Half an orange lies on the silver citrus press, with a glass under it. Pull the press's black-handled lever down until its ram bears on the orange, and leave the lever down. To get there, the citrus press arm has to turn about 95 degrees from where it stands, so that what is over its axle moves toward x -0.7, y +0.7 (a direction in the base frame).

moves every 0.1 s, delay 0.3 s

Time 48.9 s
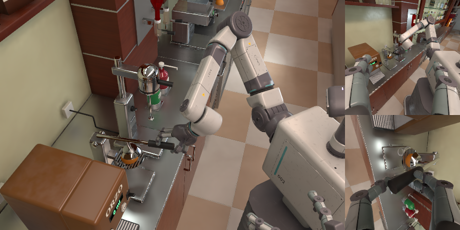C546 R494730433442580519425439525048t500467645i512532647m488532647e556648504 L556644325463532587592500539126t500575645i512426647m488426647e608712257

hold
Rm500500499
hold
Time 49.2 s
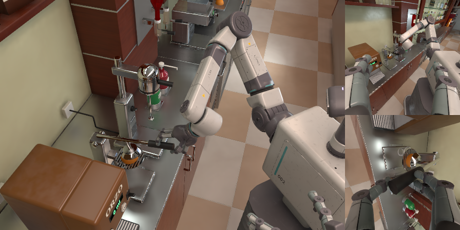C546 R494730433442580519424439525048t500467646i512533646m488532647e555648504 L556644325463532587592500539126t500575645i512426647m488426647e608712257

Rt500501499
R502498501i500498500
Rt500500499
hold
R502499501
Ri500498500
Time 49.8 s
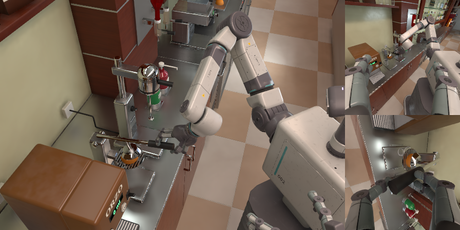C546 R495730433443580519424440525048t500467645i512533646m488532646e556648504 L556644325463532587592500539126t500575645i512426647m488426647e608712257

Rt500496500i500502500m500504500
R502498500t500489500i500509500m500510500
R504498500t500484500i500517499m500515500
R506497499499500498500t500483500i500520499m500517500
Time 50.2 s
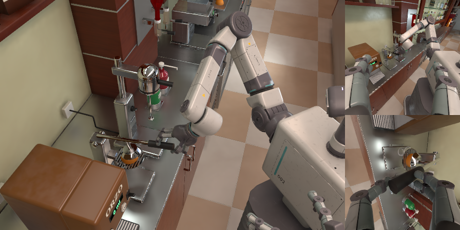C546 R495730433443580519424439525048t500467645i512533647m488532646e556648504 L556644325463532587592500539126t500575645i512426647m488426647e608712257

R509496498499500496500t500486500i500515500m500514500
R511495497499500496500t500492500i500508500
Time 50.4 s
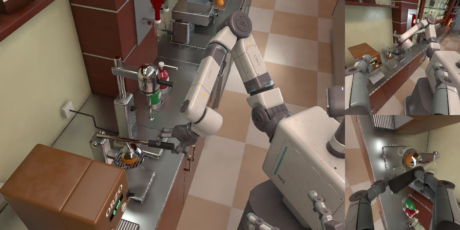C546 R495730433443580519424440525060t500461645i512537647m488538646e556648504 L556644325463532587592500539126t500575645i512426647m488426647e608712257

R512493497499500496500
R511488497498500495500
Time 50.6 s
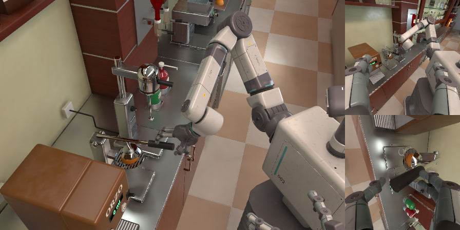C546 R496730432444581518423441525082t500450645i512550646m488548646e556648505 L556644325463532587592500539126t500575645i512426647m488426647e608712257

R509482497498500496500
R507474499
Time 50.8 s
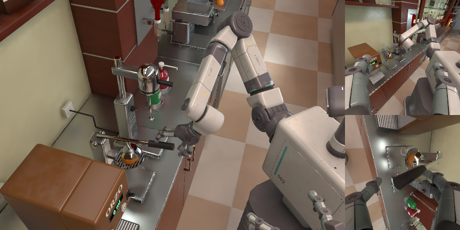C546 R499729431447583518421444526091t500445645i512554646m488553646e557649505 L556644325463532587592500539126t500575645i512426647m488426647e608712257

R505467500
R502461500
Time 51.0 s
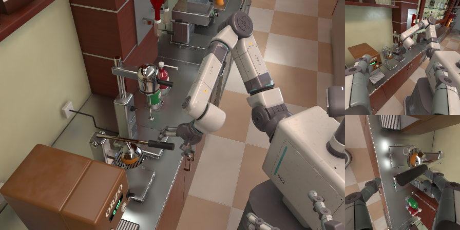C546 R501726431450585516419447527092t500445645i512555646m488554646e558650507 L556644325463532587592500539126t500575645i512426647m488426647e608712257

R501459500501500501500
R500461501501500503500
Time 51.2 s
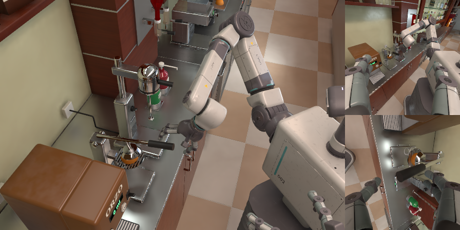C546 R502721430450585516419448527092t500445645i512555646m488554646e561650508 L556644325463532587592500539126t500575645i512426647m488426647e608712257

R499466501501501504500
R500476501501501504500
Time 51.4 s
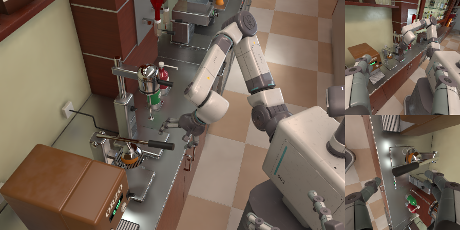C546 R502712430450585516419448527092t500445645i512555646m488554646e563649508 L556644325463532587592500539126t500575645i512426647m488426647e608712257

R501485500502500503500
R502493500
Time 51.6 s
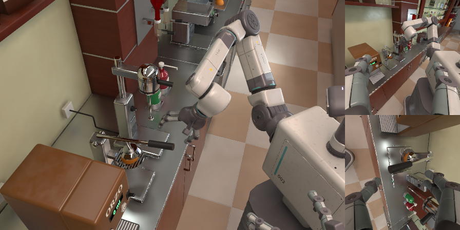C546 R502704431448584517420445526092t500445645i512555646m488554646e565648508 L556644325463532587592500539126t500575645i512426647m488426647e608712257

hold
hold
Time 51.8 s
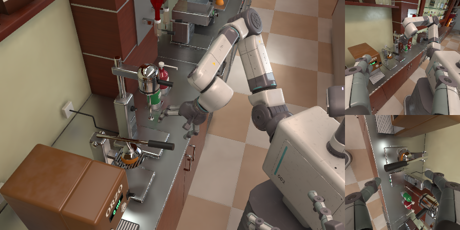C546 R501700431446582518422443526092t500445645i512555646m488554646e566646508 L556644325463532587592500539126t500575645i512426647m488426647e608712257

R501499501
hold
